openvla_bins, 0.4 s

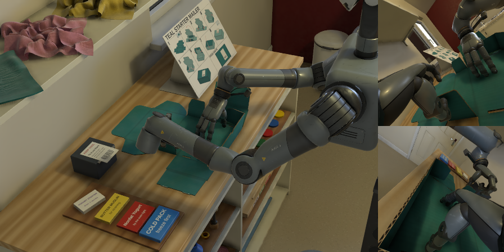R 99 23 2023, 0 80 59, -62 47 -63, 96, tips 17 -13 122, 29 105 124, 6 108 124, -18 107 121. L -85 26 1935, 11 38 92, -7 92 -37, 27, tips 19 -17 107, 27 -77 109, 6 -44 75, -13 -40 67. Base. Camera 1248, -5 -80 -60

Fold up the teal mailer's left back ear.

128 128 128 128 128 128 233 128 128 128 128 128 128 128 128 128 128 128 128 143 117 154 134 128 127 76 128 129 128 128 128 128 128 128 128 128 128 128 128 128 128
